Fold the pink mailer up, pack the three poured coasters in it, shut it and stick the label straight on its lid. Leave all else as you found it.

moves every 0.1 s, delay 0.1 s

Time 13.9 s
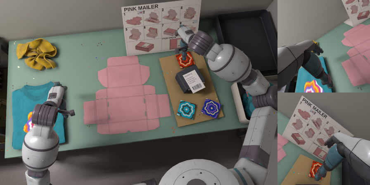C572 R554784405500600499484501599119t521486652i530630654m506630655e651776328 L406789332500600500517500401119t521513652i530370654m506370654e383805220

hold
R500498500 L500498500
R500493500e502489499 L500493500e497488496
R500486500e503479498 L500486500e495477493
R500478499e504472497 L500480499e495470491
R500475499e502471497 L500476499e496470493
R500472500e502468497 L500472500501500500500e496467495
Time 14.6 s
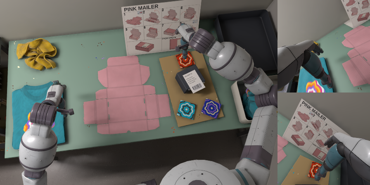C572 R554779404500600499484501599119t521486652i530630654m506630655e652768328 L406784332500600500517500401119t521513652i530370654m506370654e382797218

R500474500500500500500e501470497 L500473501e497469496
R500475500e501472497 L500475500e498471497
R500477500e501473497 L500477500e499473497
R500475500e501472497 L500476500e499473498
R500476500e501473497 L500476500e499473498
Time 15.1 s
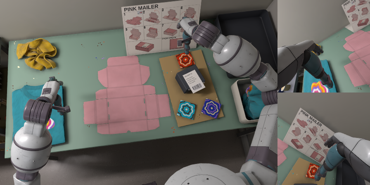C572 R554765404500600500484500599119t521486652i530630654m506630655e652753326 L406770332500600501517501401119t521513652i530370654m506370654e380781216

R500476500e501474497 L500476500e499474498
R500478500e501475497 L500478500e499475498
R500479500501500500500e501476497 L500479500e499476497
R500480500e501476497 L500480500e500477497
R500478500e500474497 L500478500e500475497
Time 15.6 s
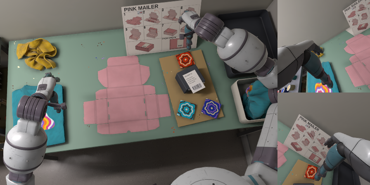C572 R555753404500600500484500599119t521486652i530630654m506630655e653739325 L406758332500600501517501401119t521513652i530370654m506370654e379768215

R500475500e500472497 L500476500e500473497
R500477500e500472497 L500477500e500473497
R500479500e500472496 L500478500e500474497
R500482500e500473496 L500481500e500474495
R500486500499500500500e500476495 L499486500e501476493
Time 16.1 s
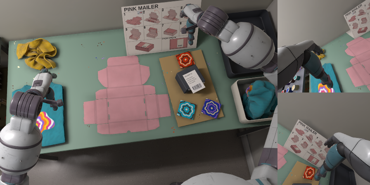C572 R555741404500600500484500599119t521486652i530630654m506630655e653725323 L406747332500600501516501401119t521513652i530370654m506370654e379754214

R500495500e500484496 L500494500499500500500e500483494
R499501501 L500500500
R500504501
hold
hold
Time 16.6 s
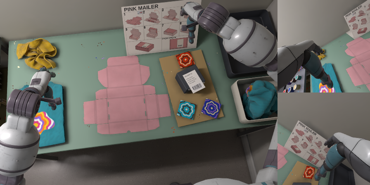C572 R554739404500600499484501599119t521486652i530630654m506630655e653719322 L406744331500600500517500401119t521513652i530370654m506370654e380747212

hold
L500499500 B499501500
B495504500
B488509499
L499499498 B479514498
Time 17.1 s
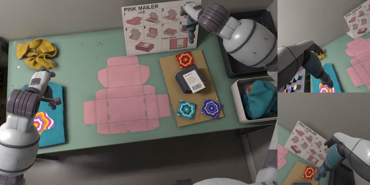C572 R554739404500600499484501599119t521486652i530630654m506630655e652719321 L405744331500600500517500401119t521513652i530370654m506370654e379747211

B471520497
B464525497
B458530496
B453533495
B450536495
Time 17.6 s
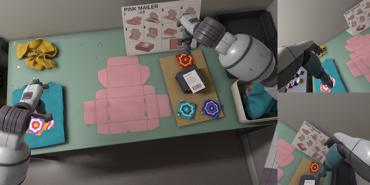C572 R548739387500600499485501599119t521486652i530630654m506630655e646719303 L399743316500600500516500401119t521513652i530370654m506370654e371747196

B448537495
B446538495
B446538495
B447538495
B450536495
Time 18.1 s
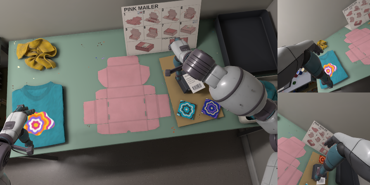C572 R537739357500600499487501599119t521486652i530630654m506630655e633719272 L386743288500600500514500401119t521513652i530370654m506370654e357747169

B454533496
B459529496
B465525497
B472520497
B479515498
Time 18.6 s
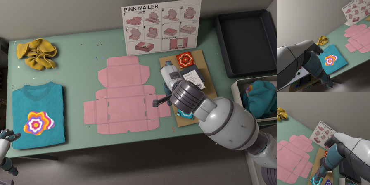C572 R527738331500600500488500599119t521486652i530630654m506630655e622719245 L375743265500600501512501401119t521513652i530370654m506370654e344747147

B487509499
hold
hold
hold
hold
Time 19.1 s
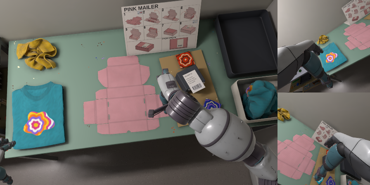C572 R524738325500600500489500599119t521486652i530630654m506630655e619718238 L372743259500600501512501401119t521513652i530370654m506370654e341747141

hold
hold
hold
hold
hold
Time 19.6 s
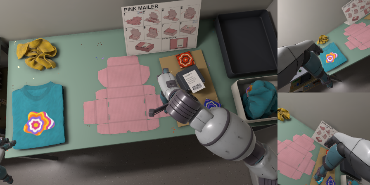C572 R524738325500600500489500599119t521486652i530630654m506630655e619718238 L372743259500600500512500401119t521513652i530370654m506370654e341747141

hold
hold
hold
R498501499499500501500
R496503499498500503500
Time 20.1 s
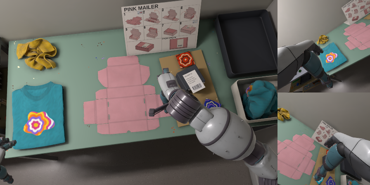C572 R525738325500600500489500599119t521486652i530630654m506630655e619719238 L372743259500600500512500401119t521513652i530370654m506370654e341747141

R493506498498501505500
R490507496497502507500e501504499
R487509494495502509500e501504499
R484510493493502511500e500506499
R481512492492503513500e500509499
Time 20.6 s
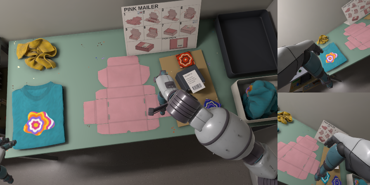C572 R520741324490599495490505599119t521486652i530630654m506630655e619720238 L372743260500600500512500401119t521513652i530370654m506370654e341747141

R479511491491504515500e500510499
R477511490489504517500e501511498
R475510488488505519500e501512498
R474509487486507521500e501514497
R473508487484508522500e501516497
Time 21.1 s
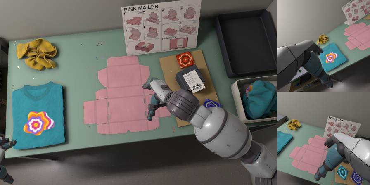C572 R507746318463591480494520598119t521486652i530630654m506630655e619725238 L372743260500600500512500401119t521513652i530370654m506370654e341747141

R472505487481509523500e500516497
R473503487479510524500e500517496
R474499489477512526500e501518495
R475496491475513526500e502519494
R477495493472514527500e501521494
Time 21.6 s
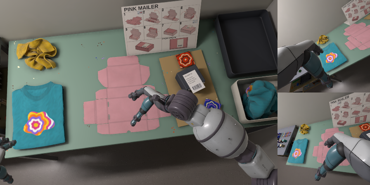C572 R491747311426557464496549587119t521486652i530630654m506630655e619733236 L372743260500600501512501401119t521513652i530370654m506370654e341747141

R480491497469514527500e500521494
R485490501467515528500e501521493
R490491506464516528500e502522492
R495490511461517528500e502523491
R500492517459517528500e501524490
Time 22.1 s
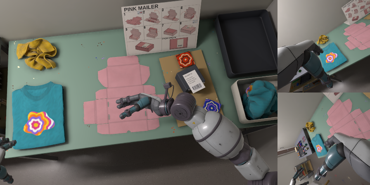C572 R481740310404496472482584551119t521486652i530630654m506630655e619744233 L372743260500600500512500401119t521513652i530370654m506370654e341747141

R505496522457517528500e501524489
R511501527455517528500e501524489
R517508531453516528500e501524488
R522515533451516528500e501524487
R526523535450515529500e501524486
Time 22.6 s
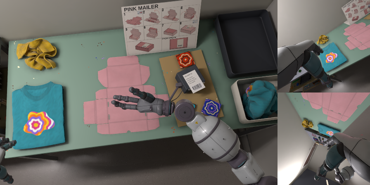C572 R485736325419448526444583492119t521486652i530630654m506630655e620755228 L372743259500600500512500401119t521513652i530370654m506370654e341747141

R530533535449515529500e501525485
R533543534448515530500e502524484
R534551530448515530500
R535560525448515531500
R535565520448515531500
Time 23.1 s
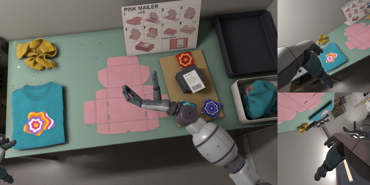C572 R502755345460470586409517463119t521486652i530630654m506630654e620767220 L372743260500600500512500401119t521513652i530370654m506370654e341747141

R535568515449516532500
R536561513452517531500
R537554513456519529500
R538540516460521527500e497511492
R536531514462521525500e495510496
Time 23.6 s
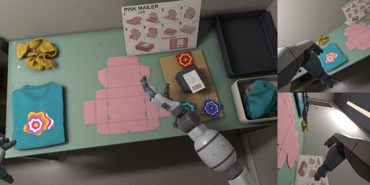C572 R522790354485539591416447509119t521486652i530630654m506630654e621776213 L372743260500600500512500401119t521513652i530370654m506370654e341747141

R533524511463520523500e494508498
R526522505465518520500e492507500
R516516501469515516500e489506503
R507510498474512511500e486505506
R500505497478510505500e483503510
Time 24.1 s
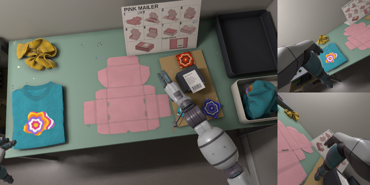C572 R537805356485582555452445569119t521486652i530630654m506630654e618780212 L372743260500600500512500401119t521513652i530370654m506370654e341747141

R496499498482509501500e481500512
R494497498485508498500e480499514
R494495497486508497500e480498514
R494494496487507496500e480498514
R495491496487507496500e480496514
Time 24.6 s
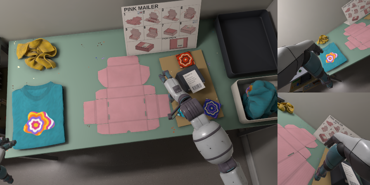C572 R536807353488595528467470589119t521486652i530630654m506630654e608780218 L372743259500600500512500401119t521513652i530370654m506370654e341747141

R496493494488507496500e481496513
R496492493489507497500e483496512
R496492492489507497500e484497510
R496492492490506497500e484496510
R496491492491505497500e486496509
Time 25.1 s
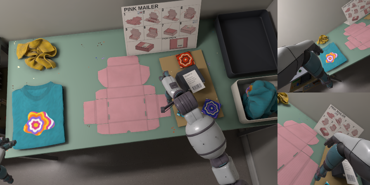C572 R534803349496600508477491597119t521486652i530630654m506630654e599779224 L372743259500600500512500401119t521513652i530370654m506370654e341747141

R497491492492505497500e487496508
R498493492492505498500e488497507
R498492493493504498500e489496507
R498494493494504498500e490496506
R497495493495503498500e492497505
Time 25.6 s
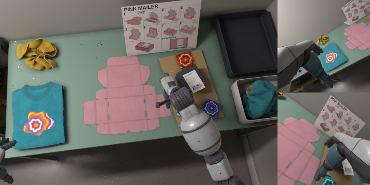C572 R533799345499600494486506599119t521486652i530630654m506630654e593777228 L372743260500600500512500401119t521513652i530370654m506370654e341747141

R499495495496503498500e494497504
R499496496496502499500e494498503
R499496497
R499498498498501500500
R500500499
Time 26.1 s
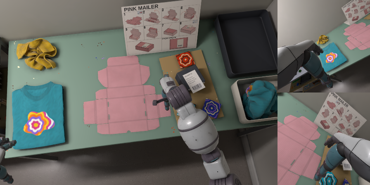C572 R532797342501599487490513599119t521486652i530630654m506630654e590776230 L372743260500600500512500401119t521513652i530370654m506370654e341747141

R500499500
hold
hold
R500507500 L508508510
R500515500500500499500 L516517521499500500500
R500520501 L524526531498501500500
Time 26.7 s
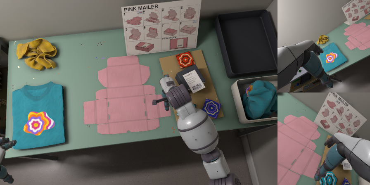C572 R532797341501599486491514599119t521486652i530630654m506630654e589776230 L373744261500600501512501401119t521514652i530370654m506370654e341748142

R500518502 L527529537498501500500
R501512500 L530531539498500500500
L530530538498500500500
R500499500501500500500 L530530538
L530531538499501500500
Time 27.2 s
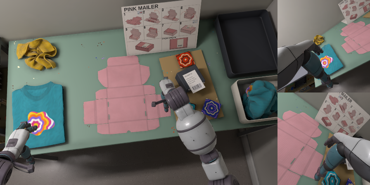C572 R532804341502599486491514599119t521486652i530630654m506630654e589778228 L387759279501600496511496401119t521514652i530370654m506370654e351759162

L530532538498501500500
L529531539
L529531539499500500500
L529531538499500500500
L530531538498500500500
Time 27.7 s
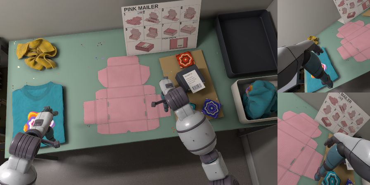C572 R532804342502599486491514599119t521486652i530630654m506630654e589778228 L402775298501600492510492401119t521514652i530370654m506370654e365767180

L530532538
L529532539499501500500
L529532539499501500500
L529531539499500500500
L529530537499500500500
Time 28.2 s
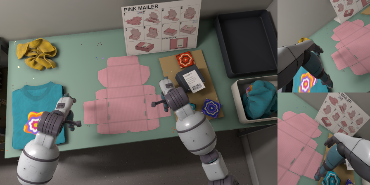C572 R532804342502599486491514599119t521486652i530630654m506630654e589778228 L418791318501599488509488401119t521514652i530370654m506370654e382771197

L525527532
L519522526500500500500
L510513515
hold
L499501500
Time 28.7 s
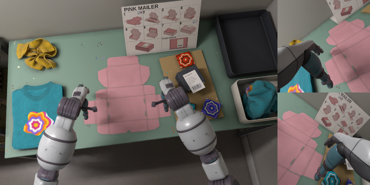C572 R532804342502599486491514599119t521486652i530630654m506630654e589778228 L430803333501599485509485401119t521514652i530370654m506370654e397771208

hold
hold
hold
hold
hold
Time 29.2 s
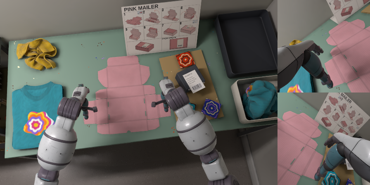C572 R532804342502599486491514599119t521486652i530630654m506630654e589778228 L429803333501599486509486401119t521514652i530370654m506370654e397772208

R500511500 L500511500
R500523500 L500524500
R500535499 L500535500e501511494
R500536500 L500535500500501500500e501510493
R500532499 L499531499
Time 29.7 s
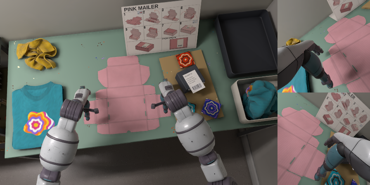C572 R532814341502599486491514599119t521486652i530630654m506630654e589781227 L429813333501599486509486401119t521514652i530370654m506370654e397774207

R499523499 L501524498
R500519498 L500519498
R500516498 L500516497
R500508499 L500508499
L500504500
